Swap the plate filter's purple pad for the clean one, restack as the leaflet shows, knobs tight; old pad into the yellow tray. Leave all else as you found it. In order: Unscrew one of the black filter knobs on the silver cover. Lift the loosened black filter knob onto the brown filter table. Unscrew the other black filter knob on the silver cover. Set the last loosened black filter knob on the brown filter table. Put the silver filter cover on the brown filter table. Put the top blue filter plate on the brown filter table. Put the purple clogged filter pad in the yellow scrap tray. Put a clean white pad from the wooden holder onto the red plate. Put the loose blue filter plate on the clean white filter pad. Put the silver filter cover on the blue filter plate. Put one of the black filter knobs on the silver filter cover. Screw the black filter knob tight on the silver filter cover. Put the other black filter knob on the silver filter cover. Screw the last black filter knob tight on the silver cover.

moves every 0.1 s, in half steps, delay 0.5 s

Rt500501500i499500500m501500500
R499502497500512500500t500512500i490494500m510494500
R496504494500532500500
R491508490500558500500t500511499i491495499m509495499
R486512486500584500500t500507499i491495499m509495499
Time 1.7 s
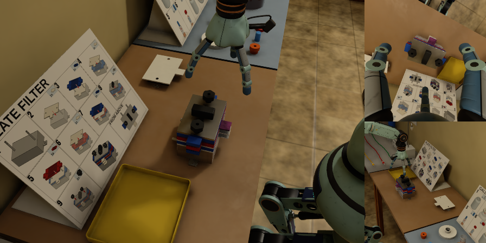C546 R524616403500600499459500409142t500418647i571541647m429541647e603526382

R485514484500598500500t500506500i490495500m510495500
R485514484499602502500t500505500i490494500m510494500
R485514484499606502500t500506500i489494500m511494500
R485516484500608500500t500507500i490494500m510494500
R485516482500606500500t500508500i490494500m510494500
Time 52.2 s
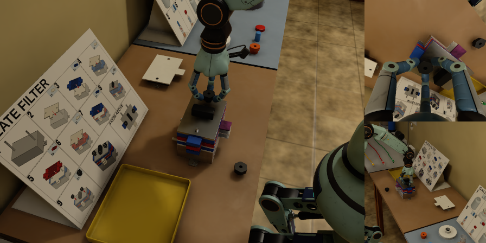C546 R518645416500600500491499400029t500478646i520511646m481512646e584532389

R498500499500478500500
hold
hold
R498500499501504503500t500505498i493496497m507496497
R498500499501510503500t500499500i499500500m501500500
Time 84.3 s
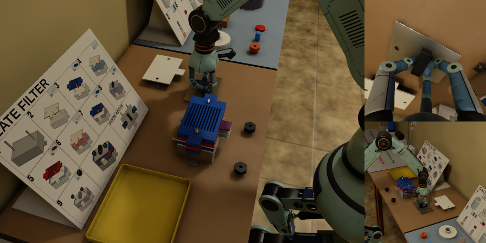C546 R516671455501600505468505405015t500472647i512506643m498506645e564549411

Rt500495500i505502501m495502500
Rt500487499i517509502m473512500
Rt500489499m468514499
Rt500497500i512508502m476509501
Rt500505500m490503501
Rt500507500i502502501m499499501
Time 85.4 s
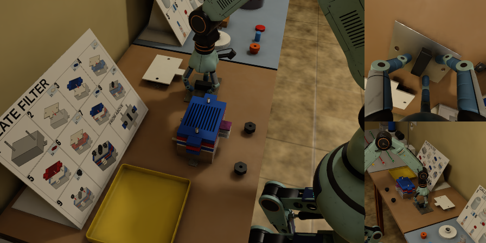C546 R516671455501600505468505405056t500461647i529516646m469519646e564549411

R500438500
R500418500
R501406496
R501408485500502500500t500494500i506503500m495502500
R501428462498510499500t500482500i516509500m485508500
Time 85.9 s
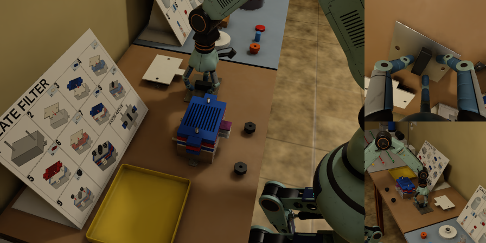C546 R516669455501600505468505405053t500465647i529517647m470518646e565548411

R502452437497518501500t500471500i525515500m475514500
R502476418497522501500t500464500i532519500m469518500
R504490406496524501500t500471500i529517499m471517499
R504494401496524501500i519511499m481511499
R504496401497524501500t500491499
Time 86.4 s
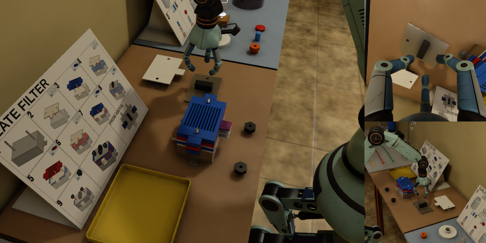C546 R516647454501600505468505406054t500465647i530517647m469518646e573539403

R504496401497526501500
R505496404496526501500
R504496408495524502500
R502496418495520502500
R502496437496516501500
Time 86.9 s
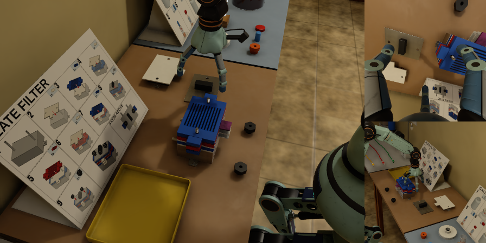C546 R517640431501600503449503414142t500422647i569540647m431540647e582533392

R500498458496510499500
R499500478498504499500
hold
hold
hold
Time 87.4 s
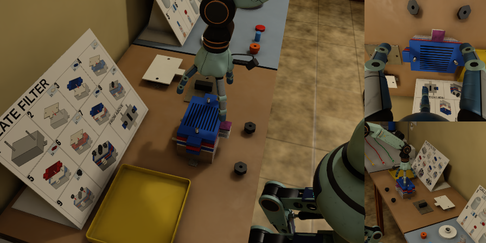C546 R519639405500600501431501428142t500418646i571541647m429541646e590529386

R500522500499502502500
R502542501
R502548501
R500546500
R500542500
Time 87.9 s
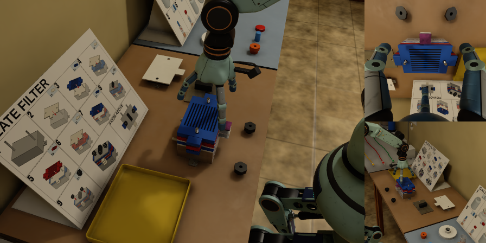C546 R519638400500600500427500431142t500418646i571541647m429541646e591529385

R500532500
R500518500
hold
hold
Rt500506500i495497500m505497500
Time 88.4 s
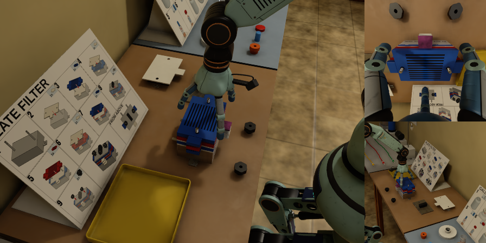C546 R519648400499600500427500432142t500418646i571541647m429541646e585531386

hold
Rt500505500
Rt500504500i497498500m502499500
Ri496498500m500501500
Rt500503500
Rt500503500i496498500
Rt500503500i501501500
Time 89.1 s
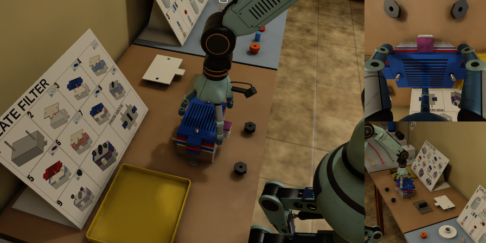C546 R519653400499600500427500432138t500423647i567538647m433538647e583532387

Rt500503500
Rt500503500
Rt500500501i495497501m505497502
Rt500503501i490494502m510493503
Rt500507502i485491502m515491504
Rt500508502i489495502
Rt500508501i491498501m514491503
Ri492501501
hold
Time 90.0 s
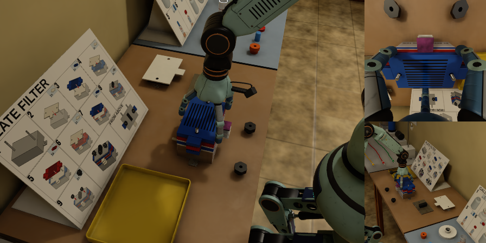C546 R519653400499600500427500432133t500429647i564537647m433540646e583532387

Ri492502501m513490504
hold
R500498500
R500492500i491496501m515492503
R500484500498502499500
R500474500
R499466502500500500500
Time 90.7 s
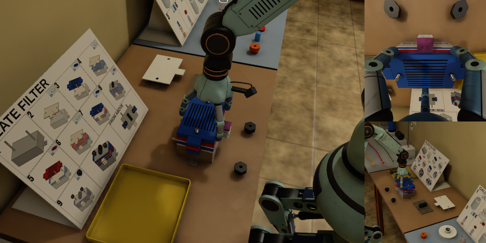C546 R519653400499600500427500432125t500432647i558531648m434539647e583532387

R499460502i490500501m513491504
R500462500
R500478500
R500492500
hold
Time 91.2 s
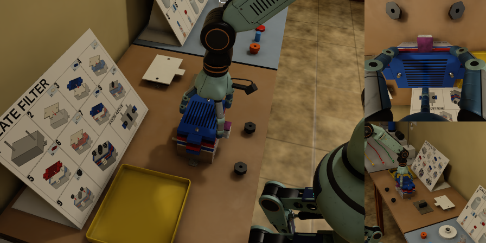C546 R519649400500600499426499432124t500432648i558529648m434539646e584531387

hold
R512500515
R525500532
R539500550
R552500563i491501501
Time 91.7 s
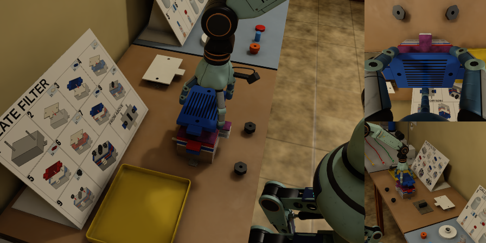C546 R519642400500600499427499432123t500432648i557530648m433538647e589529386

R559500572
R562498576503500499500
R563498578
R563500578
R561500577
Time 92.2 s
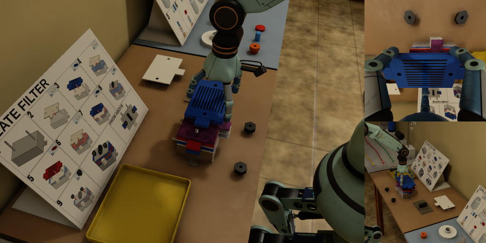C546 R525642408500600499427499432123t500432648i557530648m433538647e591529386

R561502577
R560510575
R554526568
R538556548
R518582526
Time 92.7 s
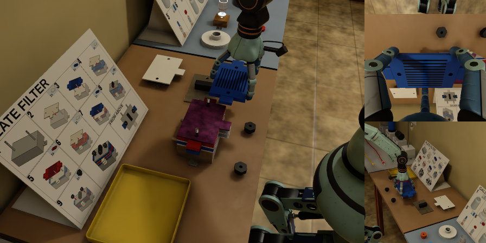C546 R542642429499600499427499432123t500433648i557530648m432538647e596527385

R507592511502500501500i492498501m515492504
R501586503
R501568498
R499548497
R501530498
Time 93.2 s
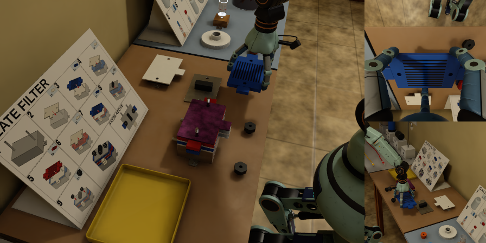C546 R556652446499600499427499432123t500433648i556530648m432538647e592529391

R500520500
R500516500
R500514500
hold
Ri491500501m514491503
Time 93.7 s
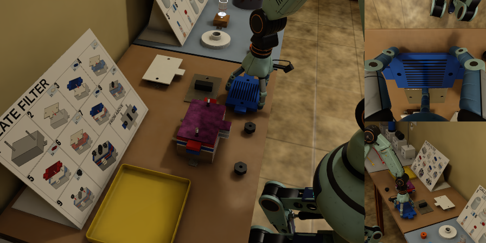C546 R556671447499600500426499432123t500433648i557529648m433538647e582536404

hold
hold
R500500500500500500500
hold
hold
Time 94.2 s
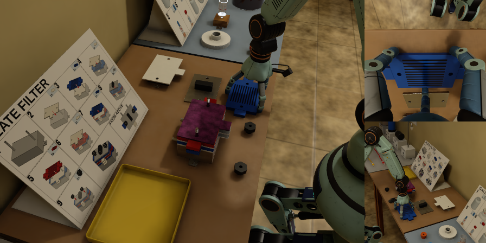C546 R556674447499600499426499432123t500433648i557529648m433538647e580537407

hold
Rt500503501i494500501m508495503
Rt500501500i499500500m501499500
Rt500498500i502501500m499501500
Rt500496500i504502500m497502500
Rt500490500i510506500m497502501
Rt500488499i513510499
Ri509508498
Rm502500500
Ri501502499
